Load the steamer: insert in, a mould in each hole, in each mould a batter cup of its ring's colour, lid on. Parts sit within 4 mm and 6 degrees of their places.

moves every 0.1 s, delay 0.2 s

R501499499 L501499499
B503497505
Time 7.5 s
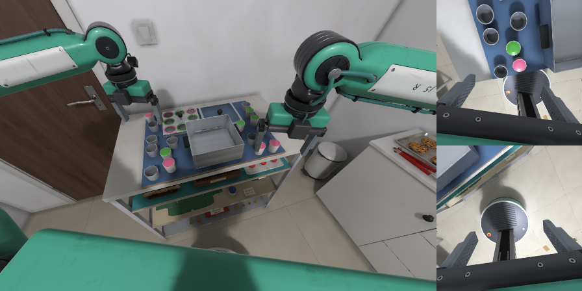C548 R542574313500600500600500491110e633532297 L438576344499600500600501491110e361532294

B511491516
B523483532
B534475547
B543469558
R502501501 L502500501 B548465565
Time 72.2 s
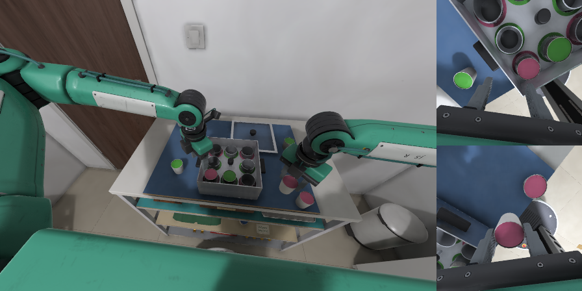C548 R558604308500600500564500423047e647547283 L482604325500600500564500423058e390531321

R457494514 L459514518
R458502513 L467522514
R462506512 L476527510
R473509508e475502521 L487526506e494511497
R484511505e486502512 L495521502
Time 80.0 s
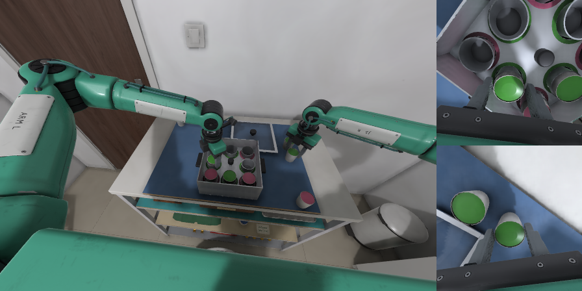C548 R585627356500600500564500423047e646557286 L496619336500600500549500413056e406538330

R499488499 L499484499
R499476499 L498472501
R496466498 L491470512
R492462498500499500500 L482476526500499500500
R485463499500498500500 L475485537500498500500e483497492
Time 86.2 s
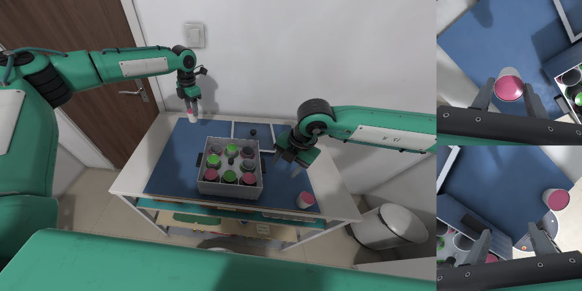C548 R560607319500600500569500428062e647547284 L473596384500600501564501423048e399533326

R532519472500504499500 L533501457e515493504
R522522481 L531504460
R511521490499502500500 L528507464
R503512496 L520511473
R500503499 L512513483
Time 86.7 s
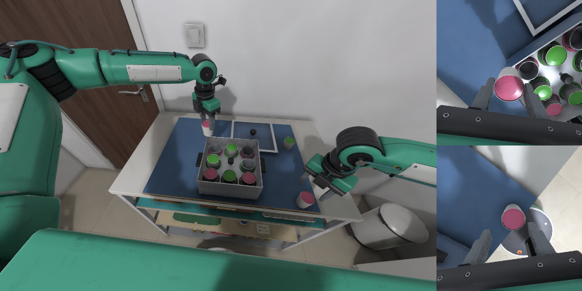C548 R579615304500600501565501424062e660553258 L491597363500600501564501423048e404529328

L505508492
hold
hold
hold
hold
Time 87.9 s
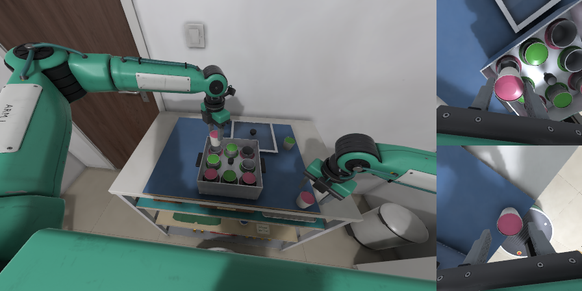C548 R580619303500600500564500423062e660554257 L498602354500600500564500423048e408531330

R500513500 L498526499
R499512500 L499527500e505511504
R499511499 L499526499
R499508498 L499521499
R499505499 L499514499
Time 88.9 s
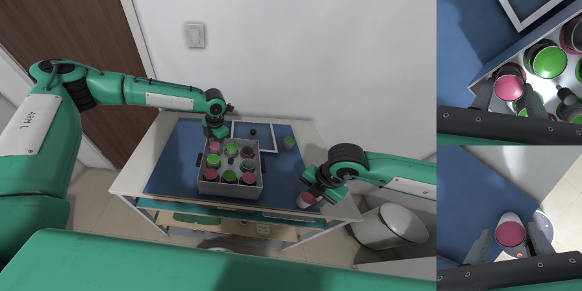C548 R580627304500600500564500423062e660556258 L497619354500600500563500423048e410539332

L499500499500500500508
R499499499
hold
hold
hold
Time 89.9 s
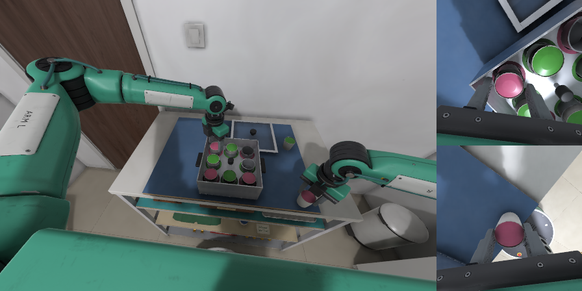C548 R580624303499600500564500423047e660556257 L497615354500600500563500423056e409538331

R484453513 L462467491
R477459522 L451478489
R471468530e479481545 L446487489e454497474
R467476534e474482548 L445492488e453499471
R465484536e471487549 L445495487e455504469
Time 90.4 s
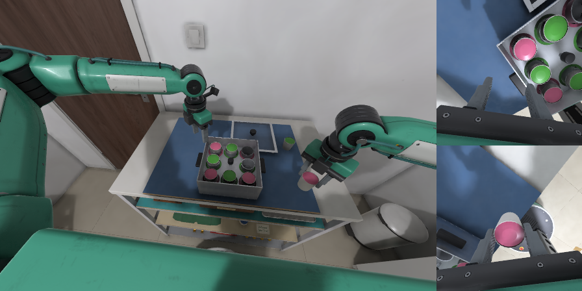C548 R572602311500600500563500423047e657548266 L480599350500600500564500423056e394531323

R464490537e468491548 L445496487500500501500e456508467
R463496537e466494545 L445497487e457510464
R463499537 L446497487e460511462
R463501538 L449497488e464512462
R464502538 L454497489e470511464
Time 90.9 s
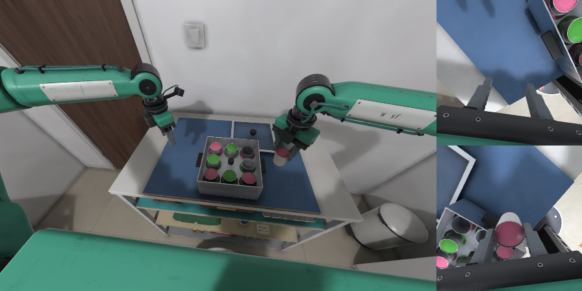C548 R551596332500600499563499423047e637541295 L449597342500600500563500423056e365534300

R466504535 L463497491
R470506532 L473498493
R479510524 L486498496
R487512515
R495508507
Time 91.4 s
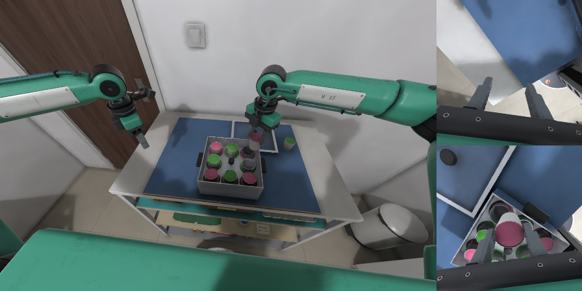C548 R535598349500600499563499423047e622541308 L432596339500600500564500423056e355539286

hold
hold
hold
hold
hold
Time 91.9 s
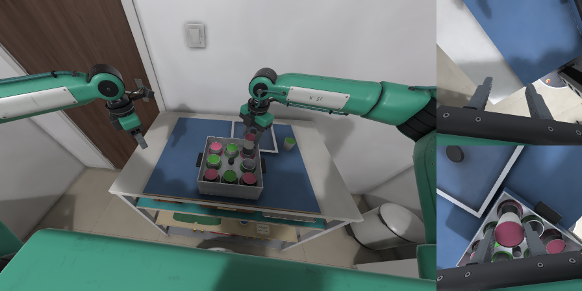C548 R532601352500600500564500423047e617543311 L431595339500600500563500423056e354539285

R502499499
R503499498 L502499498
R503499498
L502499499
hold
hold
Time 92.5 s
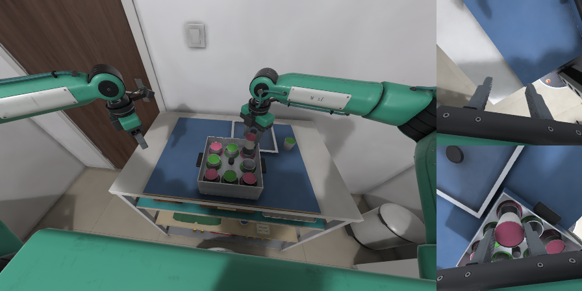C548 R533601352500600500563500423047e617543311 L431596338500600500563500423056e354539285

R500509499
R499518498
R500525498
R501527499
R501526499
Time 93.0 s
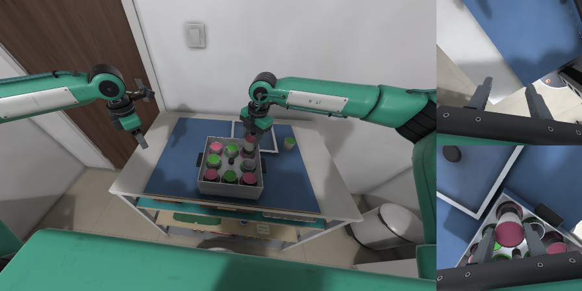C548 R533605352500600500563500423047e617545312 L432596339500600500563500423056e355539285

R501522499
R500514499
R500507498500500500509
R501502499
R501500499
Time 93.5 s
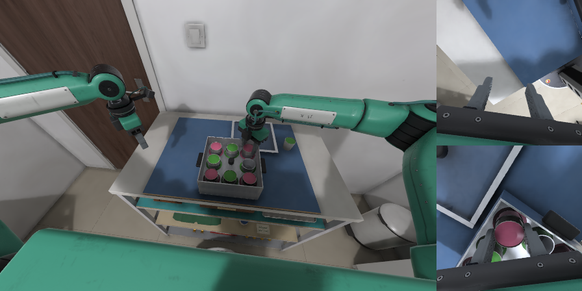C548 R532618352500600500564500423047e617552312 L432596339500600500563500423056e355539285

hold
R501497499
R501485499e501490499
R503470499
R512461502 L501498498
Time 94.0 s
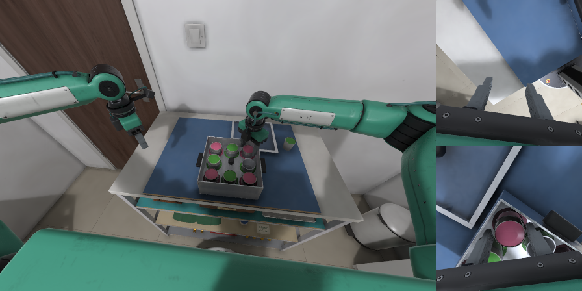C548 R532618352500600500564500423056e617552312 L432596339500600500563500423056e355539285

R523460507
R537469513
R548481517500500500506
R553491518
R554496518e521499482
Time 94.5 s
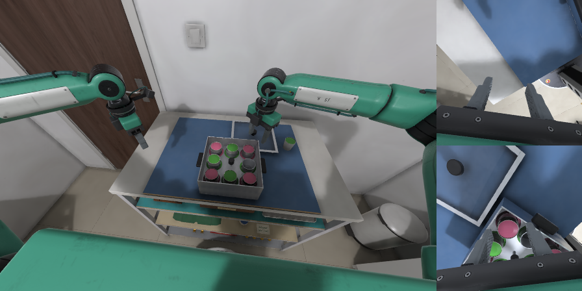C548 R541601356500600500564500423056e623543308 L432595339500600500563500423056e355539286

R553500518
R552504519
R550512518
R548520517
R539529514501500500500
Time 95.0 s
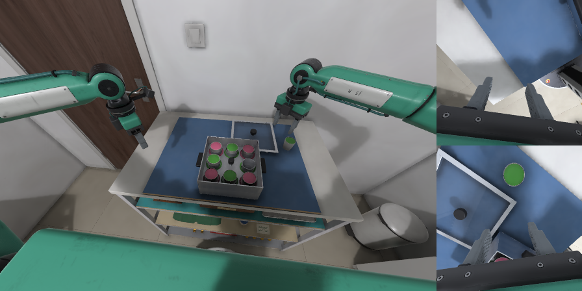C548 R572600368500600500564500423062e636545297 L432595339500600500563500423056e355539285

R527535509
R514532504
R506526501
R502514500
hold
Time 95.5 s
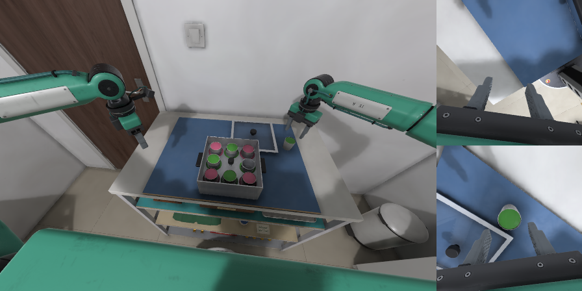C548 R587616374500600500564500423062e638553295 L432595338500600500563500423056e354539285

hold
hold
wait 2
R499499499
hold
hold
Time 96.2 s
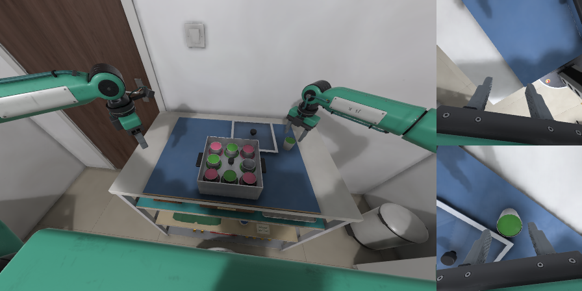C548 R587618374500600500564500423062e638554295 L432595339500600500564500423056e354539285

hold
R500507498
R499514498
R499517499e497505504
R500515500
R501511499
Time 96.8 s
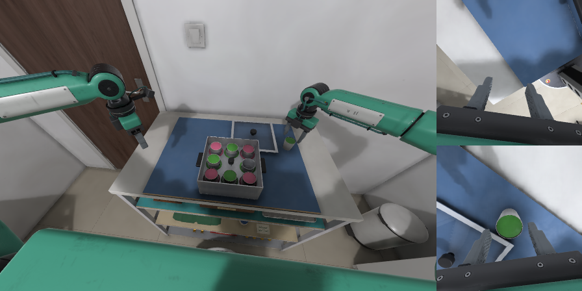C548 R587621374500600500564500423062e638555295 L432595339500600500563500423056e354539285

R500506499
R500502499
hold
hold
R500498499500500500482
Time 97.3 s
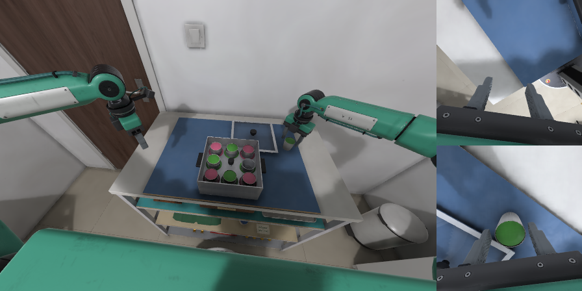C548 R587627374500600500564500423062e638557296 L432596338500600500563500423056e354539285

hold
hold
hold
R500497499
R500488498
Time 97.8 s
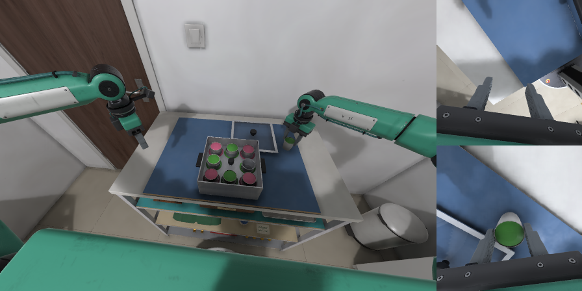C548 R587627374500600500564500423048e638557296 L432596338500600500563500423056e354539285

R500475498
R497462497500501500500
R492454493500502500500
R484454487500503500500
R475458482500503500500
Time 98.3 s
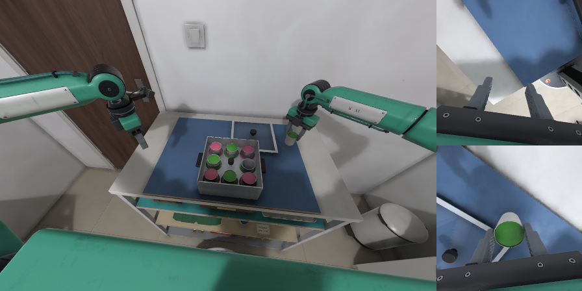C548 R586615373500600500563500422048e638553295 L432596338500600500563500423056e354539285

R466467476499503500500e495482503
R461476473499503500500
R458484471500503500500
R456491469500503501500
R455496469500503501500
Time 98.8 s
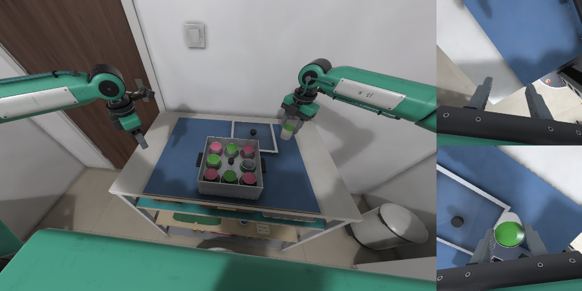C548 R570597362501600500558500419048e637544295 L432595339500600500563500423056e354539285

R456499469499503500500
R456500469499503500500
R456501470500503500500e481494516
R459504471500503500500
R463506473500503500500
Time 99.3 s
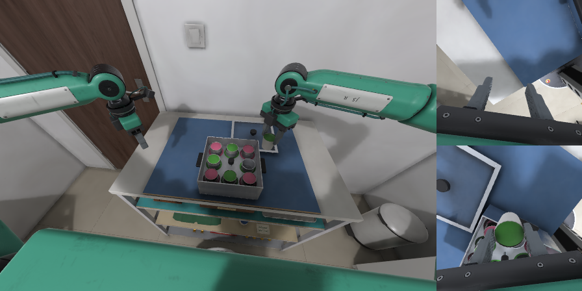C548 R546596346500600500554500416048e631541301 L432596339500600500563500423056e355539285

R472510480500503501500
R482511486500502501500
R493507493
hold
R501499499
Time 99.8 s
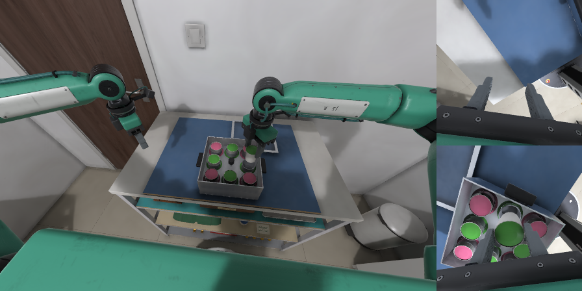C548 R531601335500600500550500413048e621541308 L432596339500600500563500423056e355539285

hold
R501501499
R501508499500501500500
R500517499
R500524499
R501527499
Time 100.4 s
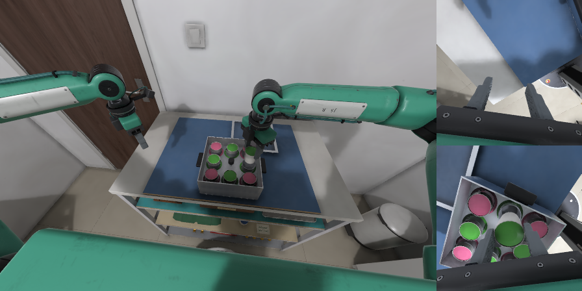C548 R531603335500600500549500413048e621542309 L432596339500600500563500423056e355539286

R501525498
R501521498
R501514499
R501507499500500500510
R500502499500500500508
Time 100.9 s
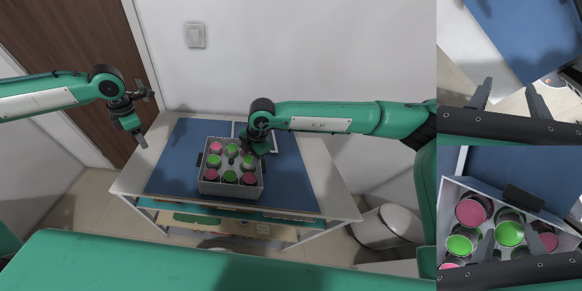C548 R531616335500600500549500413048e621549310 L432596339500600500563500423056e355539285

hold
hold
R501497499
R501485499e501490499
R502473502e501483498
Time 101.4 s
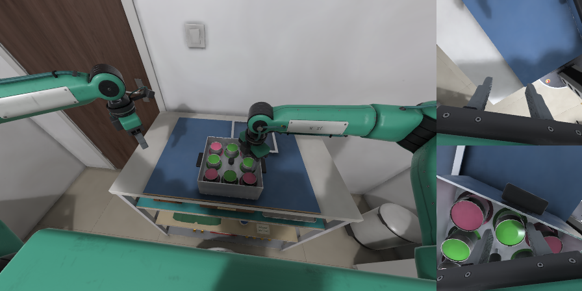C548 R531618335500600500549500413056e620550310 L432596339500600500563500423056e355539285

R506472516500499500500
R511480533500498500500
R514489544500497500500
R514495548500496500500
R515497549500496500500
